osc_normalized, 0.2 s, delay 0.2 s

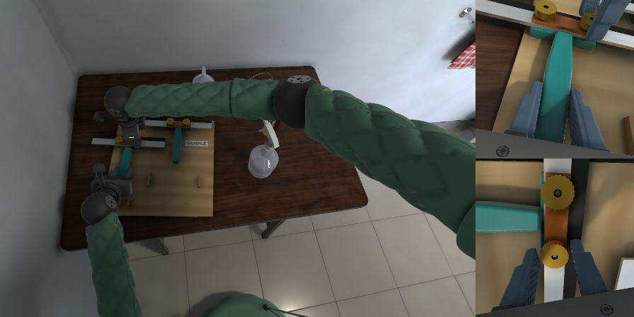R 873 6 50, 0 0 -100, 96 -29 0, 34. L 795 91 29, 69 -43 -58, -53 -85 0, 28. Base. Camera 307 61 906, 34 -34 -88, -53 -84 12

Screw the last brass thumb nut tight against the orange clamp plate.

[0.004, 0.002, -0.002, 0.004, 0.012, -0.102, 0.99, 0.000, 0.000, 0.000, 0.000, 0.000, 0.000, 1.00, 0.000, 0.000, 0.000]
